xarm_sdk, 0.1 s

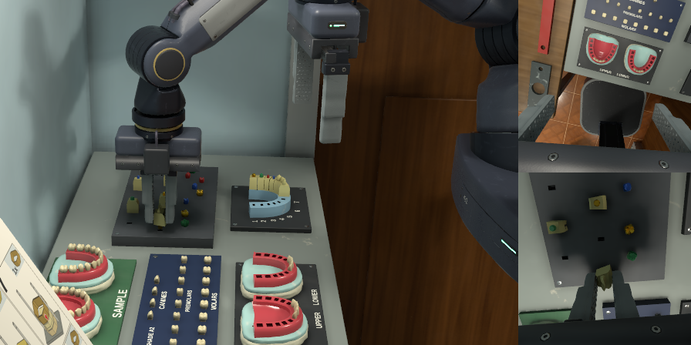R 598 -139 46, 0 0 -100, -99 17 0, 17. L 452 96 275, 0 0 -100, 0 -100 0, 110. Base. Camera 686 934 580, -19 -90 -40, -98 19 4
right.set_servo_cartesian([598.4, -139.5, 45.6, 179.9, -0.1, -99.8])
right.set_gripper_position(128)
left.set_servo_cartesian([451.5, 95.8, 274.8, -180.0, 0.1, 0.0])
left.set_gripper_position(850)
base.move(0.0, 0.0, 0.0)

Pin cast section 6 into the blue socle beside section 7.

right.set_servo_cartesian([581.9, -144.9, 79.8, 179.8, -0.1, -101.7])
right.set_gripper_position(109)
left.set_servo_cartesian([451.3, 95.9, 274.9, -180.0, 0.1, 0.0])
base.move(-0.1, 0.0, 0.0)
